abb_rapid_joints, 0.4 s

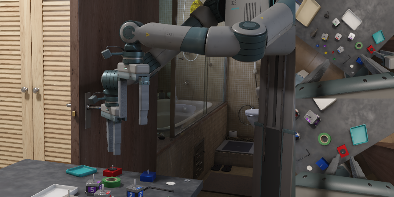R joints 50 11 -62 66 48 -89 46, 660 -71 89, -2 0 -100, 0 -100 0, 43. L joints 66 24 -67 76 65 -96 46, 703 167 252, 0 0 -100, 0 -100 0, 128. Torso joints 930. Camera 1285 1331 473, -47 -87 -12, -88 48 1
T_ROB_R: MoveAbsJ [50.1,11.1,-62.2,66.0,47.8,-88.8,45.6], vmax, fine, tool0;
T_ROB_R: g_MoveTo 42.6;
T_ROB_L: MoveAbsJ [65.7,24.1,-66.6,76.1,65.2,-96.3,46.2], vmax, fine, tool0;
T_ROB_L: g_MoveTo 128.0;
Set_torso [929.9];

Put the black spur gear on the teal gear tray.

T_ROB_R: MoveAbsJ [49.5,7.5,-62.7,56.9,45.9,-82.9,42.3], vmax, fine, tool0;
T_ROB_L: MoveAbsJ [65.7,24.2,-66.6,76.2,65.2,-96.3,46.1], vmax, fine, tool0;
